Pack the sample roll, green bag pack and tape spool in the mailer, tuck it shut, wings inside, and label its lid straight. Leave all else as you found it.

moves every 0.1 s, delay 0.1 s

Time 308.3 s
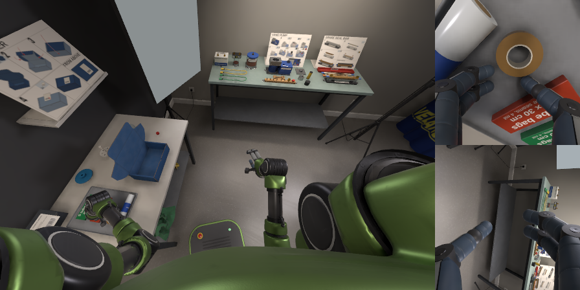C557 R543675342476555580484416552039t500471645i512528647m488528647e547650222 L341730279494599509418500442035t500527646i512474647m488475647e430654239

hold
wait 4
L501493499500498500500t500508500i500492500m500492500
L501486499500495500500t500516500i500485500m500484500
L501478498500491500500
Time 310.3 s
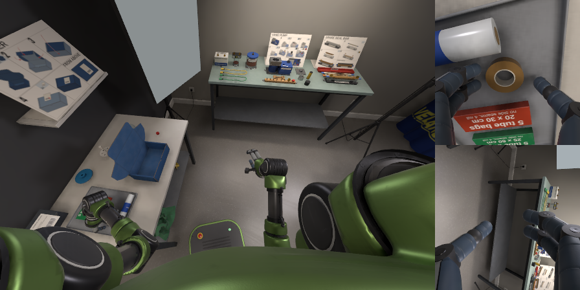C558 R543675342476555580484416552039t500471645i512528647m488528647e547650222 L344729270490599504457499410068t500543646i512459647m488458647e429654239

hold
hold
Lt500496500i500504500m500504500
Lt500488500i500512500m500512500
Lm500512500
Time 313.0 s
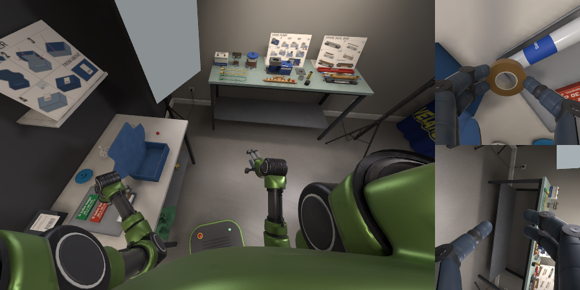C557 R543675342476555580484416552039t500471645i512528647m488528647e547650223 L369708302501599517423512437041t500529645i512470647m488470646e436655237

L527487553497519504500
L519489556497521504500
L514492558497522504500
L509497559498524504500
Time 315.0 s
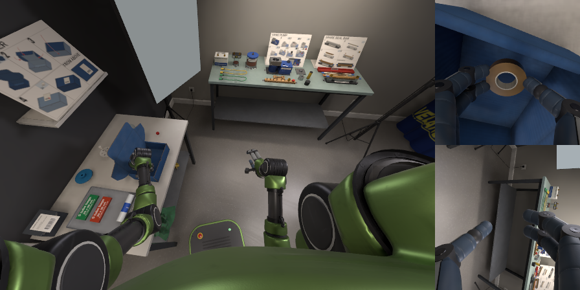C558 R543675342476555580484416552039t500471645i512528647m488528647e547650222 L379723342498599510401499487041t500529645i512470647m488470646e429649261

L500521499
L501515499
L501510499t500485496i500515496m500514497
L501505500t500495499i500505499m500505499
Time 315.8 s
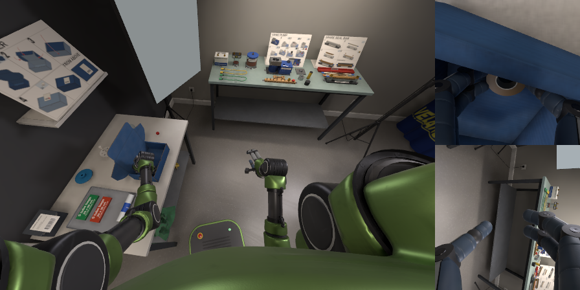C558 R543675342476555580484416552039t500471645i512528647m488528647e547650222 L380731343498599510401499487046t500531645i512468647m488468646e428649263

Lt500508500i500493500m500492500
Lm500494500
hold
Lt500503501
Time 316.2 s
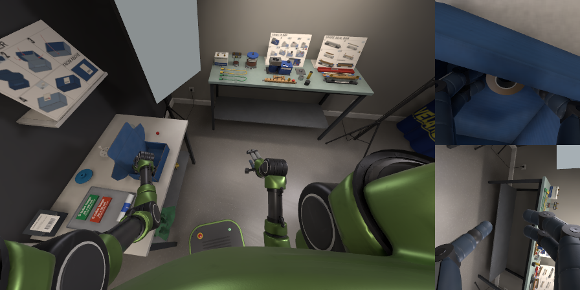C558 R543675342476555580484416552039t500471645i512528647m488528647e547650222 L379730343498599510401499487059t500538645i512462647m488462646e428649263

hold
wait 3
L500488499
L500474499t500504500i500495500m500495500
L501457498
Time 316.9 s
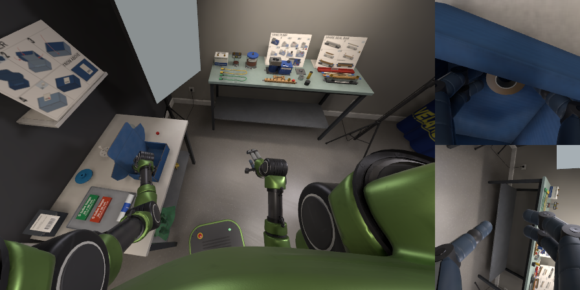C558 R543675342476555580484416552039t500471645i512528647m488528647e547650222 L379730343498599510401499487062t500540646i512461647m488461646e428649262

L504447495501500502500
L511444488502499505500
L519446479504499507500
L525453469506498510500
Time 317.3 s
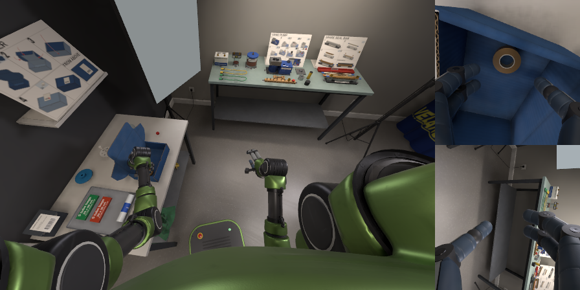C558 R543675342476555580484416552039t500471645i512528647m488528647e547650222 L381711340494599512401496486070t500544646i512457647m488457646e433652253

L528459461508498512500
L525465453510498513500
L517468448510499512500
L503474446509501509500
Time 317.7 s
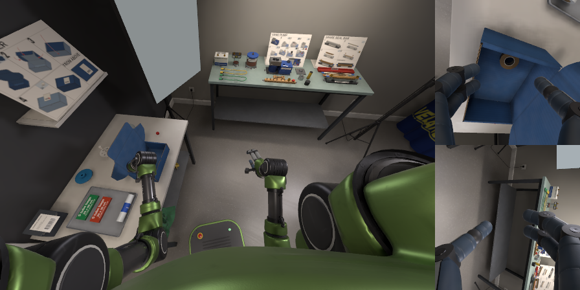C558 R543675342476555580485416552039t500471645i512528647m488528647e547650222 L390696327480595522403483483070t500544646i512457647m488457646e440655231

L487482447507503506500
L469496455505506501500
L456509464502507497500
L448517474500507495500
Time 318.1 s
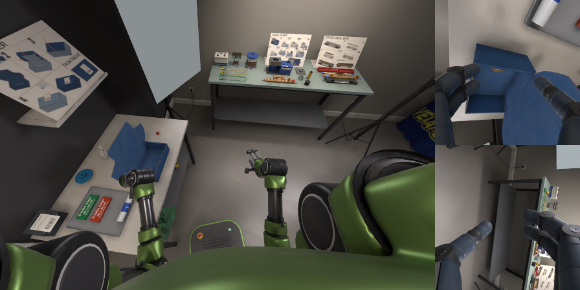C557 R542675342476554580485416552039t500471645i512528647m488528647e547650223 L384691311476592531403480486070t500544646i512457647m488457646e447653217

L444520479500505495500
L442520482500504497500
L441519483501503498500
L441518482500503499500
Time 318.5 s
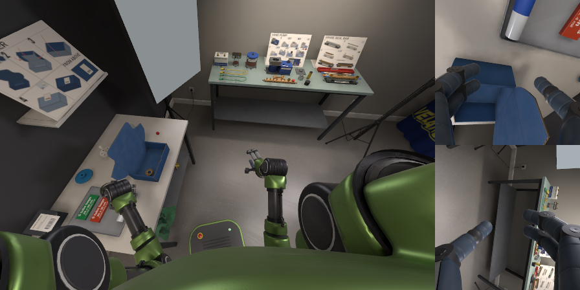C557 R543675342476555580484416552039t500471645i512528647m488528647e547650222 L367697304484593532401485492070t500544646i512457647m488457646e449654221

L441516482
L441514481499502500500
L441513481498502500500
L441512481496503499500
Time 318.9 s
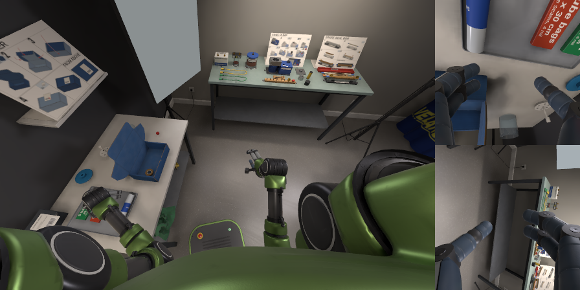C557 R543675342476555580484416552039t500471645i512528647m488528647e547650223 L347703298486594533401487495070t500544646i512457647m488457646e442655230

L441511482495503499500
L440509483494504498500
L440508484492505497500
L439508486490508495500
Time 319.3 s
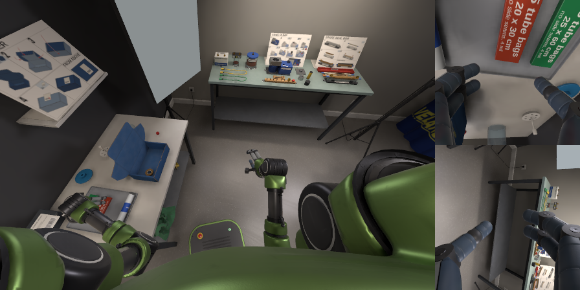C558 R543675342476555580484416552039t500471645i512528647m488528647e547650222 L323708291490596527401490501070t500544646i512457647m488457646e421652240

L441510489489509493500
L454515493491509494500
L470519497493507495500
L487515498
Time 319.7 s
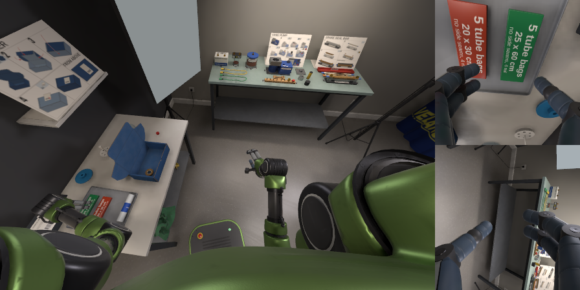C558 R543675342476555580484416552039t500471645i512528647m488528647e548650222 L304713287501599516401499512070t500544646i512457647m488457646e400644247

L496506499
hold
hold
hold
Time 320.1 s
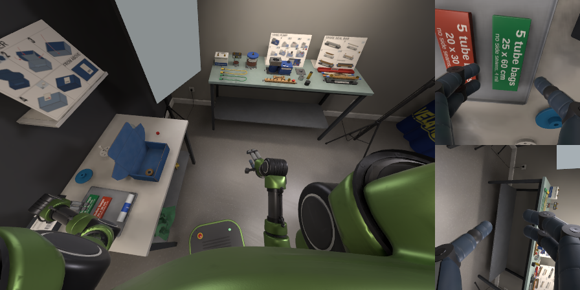C558 R543675342476555580484416552039t500471645i512528647m488528647e548650222 L302716287503599514401501515070t500544646i512457647m488457646e397642247

L502505500i500501500m500501500
L502512500t500496500i500503500m500504500
L503520499500500501500t500500499i500501500m500501500
L504525499t500495499i500504500m500504500
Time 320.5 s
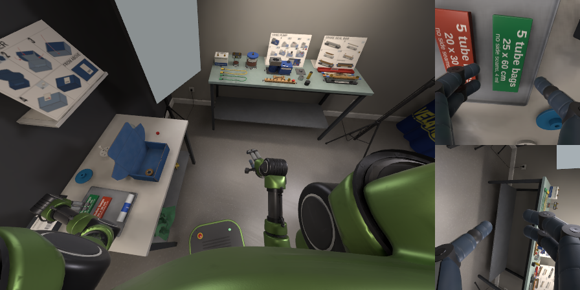C558 R543675342476555580484416552039t500471645i512528647m488528647e548650222 L302719287502599514401500514068t500543646i512458647m488458646e397642248

L504525499t500501500i500499500m500499500
L503522500
L502517500i500499500
L501512499
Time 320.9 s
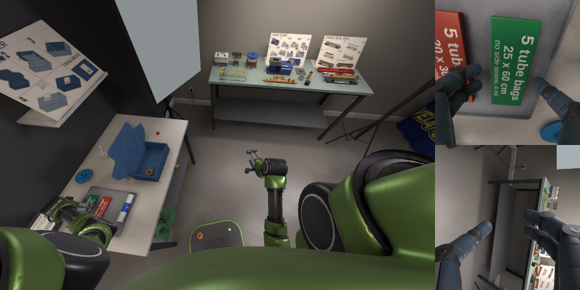C558 R543675342476555580484416552039t500471645i512528647m488528647e547650222 L303728287502599514401500514067t500543646i512458647m488459646e394641249

L501506499
L501502499
hold
Lt500496500i500504500m500504500
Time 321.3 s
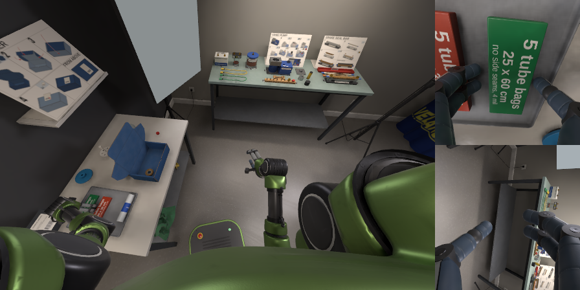C558 R543675342476555580484416552039t500471645i512528647m488528647e547650222 L303730287502599514401500514068t500543646i512458647m488458646e393640249

Lt500488500i500512500m500512500
Lm500512500
Lt500497500i500511500m500510500
Lt500495498i500503499m500504499
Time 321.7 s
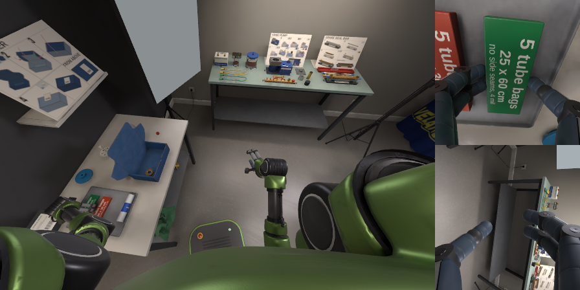C557 R543675342476555580484416552039t500471645i512528647m488528647e547650222 L303730287502599514401500514052t500535646i512466647m488466647e393640249

Lt500486496i500509498m500510498
Lt500476493i500513497m500514496
Li500515497m500516496
Lt500478494i500517497m500518496
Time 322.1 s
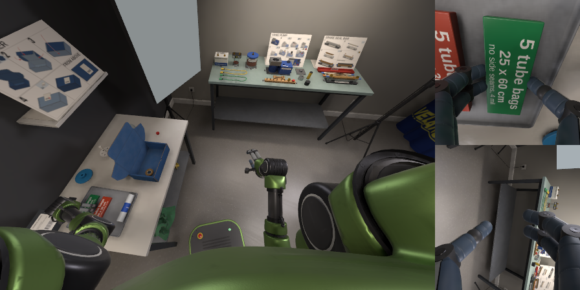C558 R543675342476555580484416552039t500471645i512528647m488528647e547650222 L303731287502599514401500514050t500533644i512466646m488467646e393640249

Lt500479495
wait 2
L500484500
L500467501500500501500
L502450507500501503500
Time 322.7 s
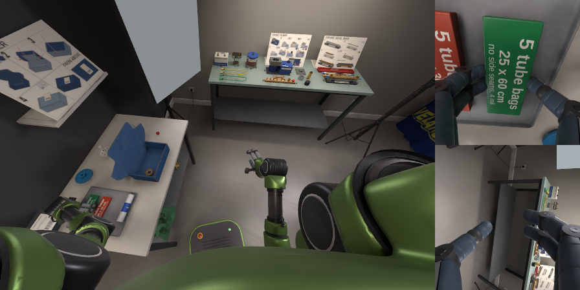C558 R543675342476555580484416552039t500471645i512528647m488528647e548650222 L303730287502599514401500514049t500533644i512466646m488467646e394640249

L506443514499501505500
L511441521499500508500
L515441525499500510500
L520444527499499511500
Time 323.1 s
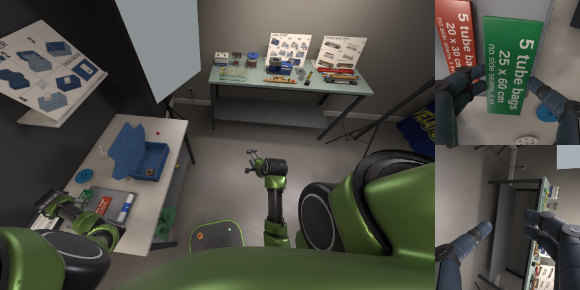C557 R543675342476555580484416552039t500471645i512528647m488528647e548650222 L304711292496599513401494515049t500533644i512467646m488467646e402645248

L523445527500498512500
L526446525501497512500
L528446523502497513500
L531447522504497512500
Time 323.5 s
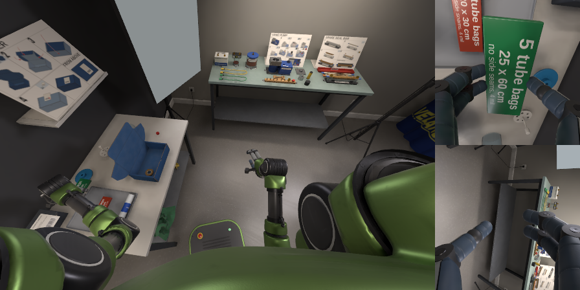C558 R543675342476555580484416552039t500471645i512528647m488528647e548650222 L311692301482598512403480513049t500533644i512466646m488467646e412649248

L534448520505497512500
L537449518506496511500
L539450516507496511500
L541451514508496510500
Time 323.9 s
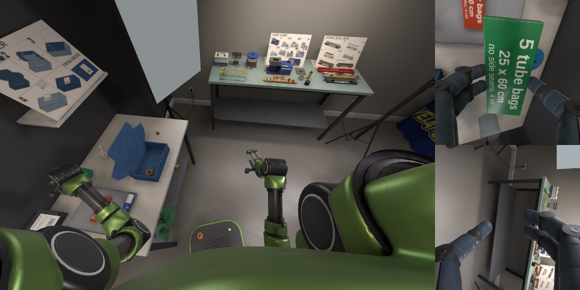C558 R543675342476555580484416552039t500471645i512528647m488528647e547650222 L322673309467593516407465508049t500533644i512466646m488467646e422652247

L543453512508496510500
L546456511509495508500
L549459511510496507500
L552465512511496505500
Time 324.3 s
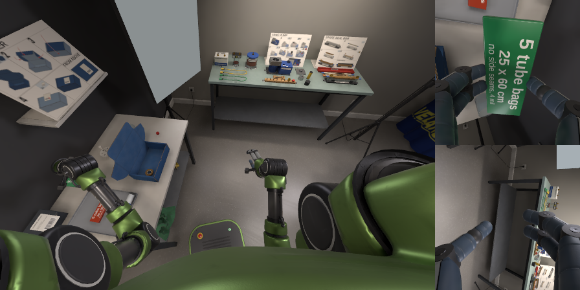C558 R543675342476555580484416552039t500471645i512528647m488528647e547650222 L338654315453585524412452497049t500533644i512466646m488467646e431654243

L555472514510496503500
L557484517509497500500
L557495521507498497500
L555509526504500495500
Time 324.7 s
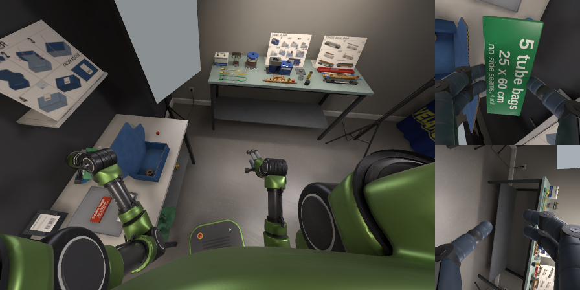C558 R543675342476555580484416552039t500471645i512528647m488528647e547650222 L355646319449580531414450488049t500533644i512466646m488467646e436654240

L551519529501501493500
L545529532498502492500
L539535534496503491500
L534540535494504491500
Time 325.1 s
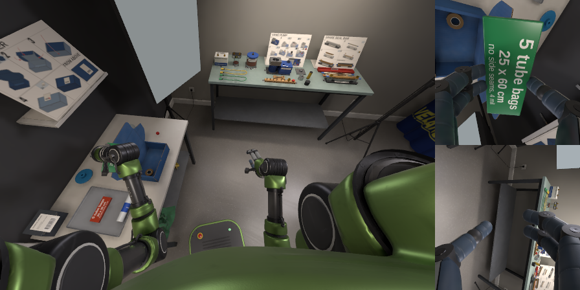C558 R543675342476555580484416552039t500471645i512528647m488528647e547650222 L373651329454582533411456487049t500533644i512466646m488467646e437654241

L529543536493504490500
L524545536492505490500
L518546537491506490500
L513547537491506490500
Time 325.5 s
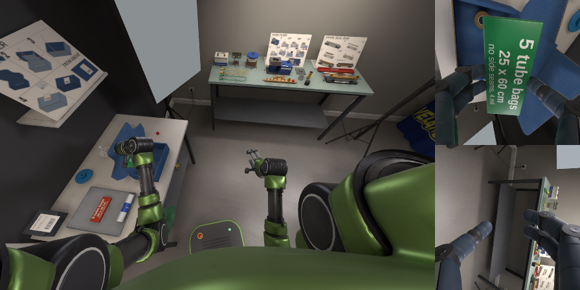C558 R543675342476555580484416552039t500471645i512528647m488528647e547650222 L384667342465589528406465494049t500533644i512466646m488467646e437653249

L508549537492506489500
L503550536493506488500
L498551535493507486500
L494552532494506485500
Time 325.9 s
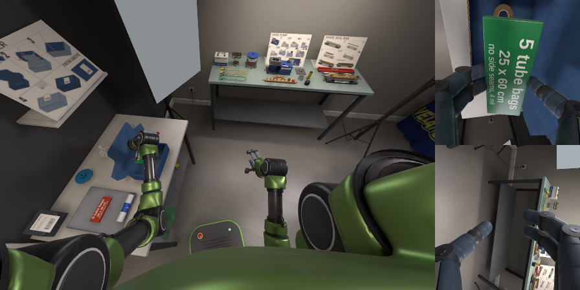C558 R543675342476555580484416552039t500471645i512528647m488528647e547650222 L388685356479596520403478504049t500533644i512466647m488467646e434650261

L491552528496505486500
L491547520498503488500
L493539513499502491500
L495524505
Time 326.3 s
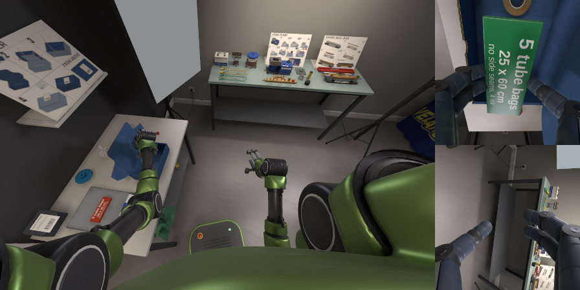C558 R543675341476555580484416552039t500471645i512528647m488528647e547650222 L386703366497599514401495511049t500533644i512466647m488467646e429644273

L498511501
L500502499
hold
hold
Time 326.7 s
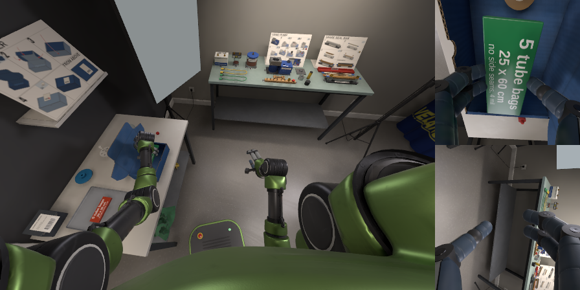C558 R543675341476555580484416552039t500471645i512528647m488528647e547650222 L385710368501599513401499512049t500533644i512466647m488467646e427642276

L500505500
L499513500
L499523500
L499529500
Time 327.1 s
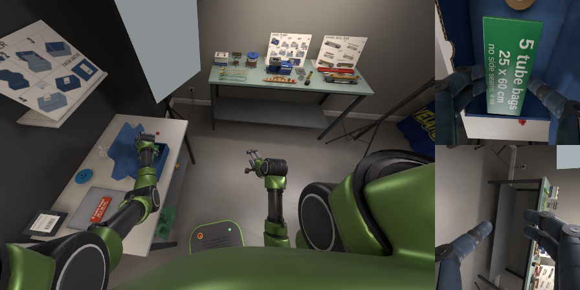C558 R543675341476555580484416552039t500471645i512528647m488528647e547650222 L385712368501599514401499512049t500533644i512466647m488467646e427642277

L500532500
L500531500t500480496i500518496m500519496
L500526500
L500521499
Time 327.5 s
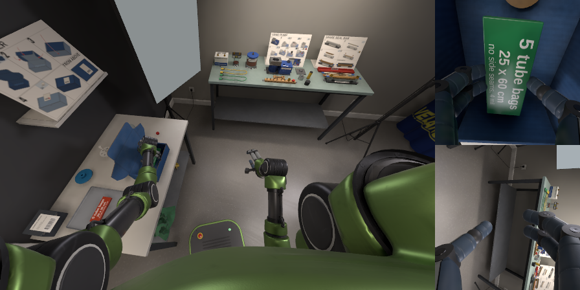C558 R543675341476555580484416552039t500471645i512528647m488528647e547650222 L385723368501599513401499512049t500533645i512467646m488467646e426639280

L500515499
L501511499t500484497i500513497m500514497
Lt500495499i500504499m500505499
Lt500501500i500499500m500499500
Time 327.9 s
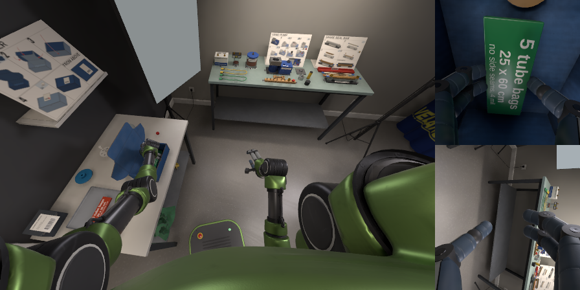C558 R543675341476555580484416552039t500471645i512528647m488528647e547650222 L385730368501599514401499512050t500534645i512467646m488467646e424636285

Lt500502500i500498500m500498500
Lt500503500i500497500m500497500
Lt500504500i500496500m500496500
Lt500506500i500494500m500494500
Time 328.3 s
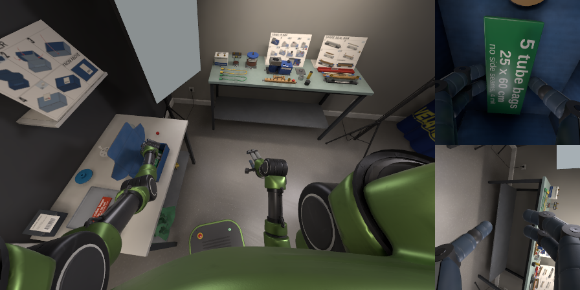C558 R543675341476555580484416552039t500471645i512528647m488528647e547650222 L385730369501599514401499512055t500537645i512464646m488464646e424636285

Lt500504500i500496500m500496500
hold
Lt500501500m500499500
L500499499
hold
L500499499
hold
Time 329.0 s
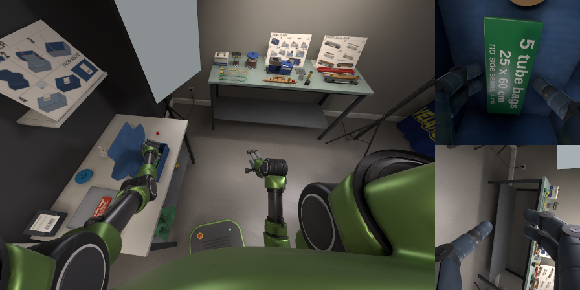C558 R543675341476555580484416552039t500471645i512528647m488528647e547650222 L385731368501599514401499512064t500541645i512460646m488460646e424636285

hold
L499486500
L498472500t500496500i500504500m500504500
L499456497501500500500t500495500i500505500m500505500
L503446492502499499500t500495500i500505500
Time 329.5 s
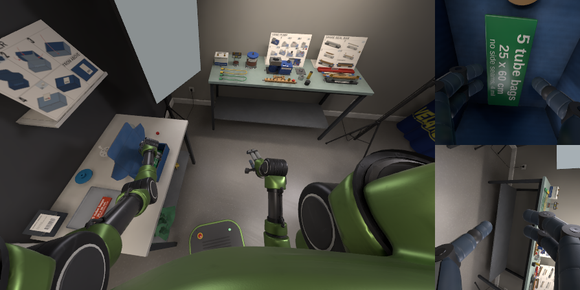C558 R543675341476555580484416552039t500471645i512528647m488528647e547650222 L384723369501599514401499512059t500539645i512462646m488462646e425639280

L510446479505499497500t500495500i500505500m500505500
L517453466509499496500i500503500m500503500
L521466452512499494500t500490498i500508499m500508499
L523476444513498493500t500496500i500503500m500503500
